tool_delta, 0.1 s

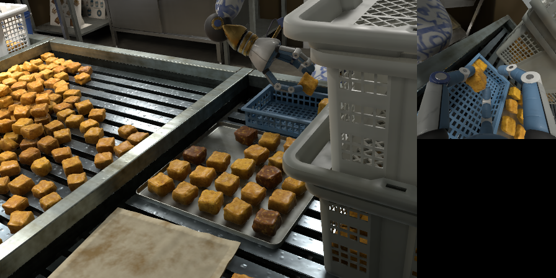R 196 473 1063, 81 46 -35, -33 -12 -94, 49, tips 0 -32 146, 28 16 146, -29 17 146. Base. Camera 590, -5 51 86, 100 10 0

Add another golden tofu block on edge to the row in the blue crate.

R499502506508486500484t500503500i499500499m502498499 B500500500
